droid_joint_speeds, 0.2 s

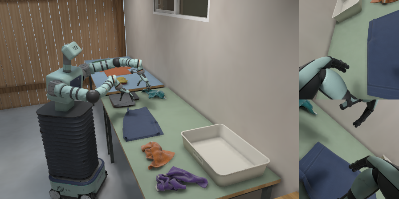R joints 89 29 -65 99 82 -104 107, 520 50 162, 0 0 -100, 98 21 0, 81, tips 13 -11 103, 18 88 105, 4 90 105. L joints 98 55 -71 74 114 -91 53, 626 189 228, -25 7 -97, -93 25 26, 81, tips 13 10 103, 18 -89 104, 4 -90 106. Torso joints 214. Base. Camera 1120 -1729 939, -21 90 -38, 98 21 -3

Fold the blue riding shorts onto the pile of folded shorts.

[0.01, -0.11, -0.04, -0.07, -0.05, 0.00, 0.05, 0.19, 0.000, 0.081, 0.010, 0.000, -0.058, 0.010, 0.000, -0.054, 0.002, -0.14, 0.10, 0.12, 0.10, -0.05, 0.15, -0.34, 0.17, 0.000, -0.049, 0.002, 0.001, 0.074, 0.005, 0.000, 0.055, -0.005, 0.000, 0.000, 0.000, 0.00]
